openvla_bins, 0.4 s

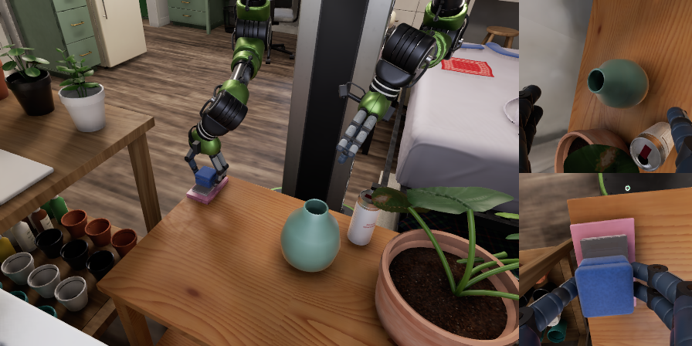R -150 8 964, -5 79 61, 90 29 -31, 46, tips 0 -32 145, 12 32 147, -12 32 147. L 183 -42 725, -52 85 1, 18 9 98, 126, tips 0 75 145, 12 -74 147, -12 -74 147. Camera 1265, 4 -79 -61

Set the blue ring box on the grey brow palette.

129 118 121 128 128 128 125 128 118 128 128 138 128 128 138 128 128 128 128 128 128 128 255 128 128 128 128 128 128 128 128 128
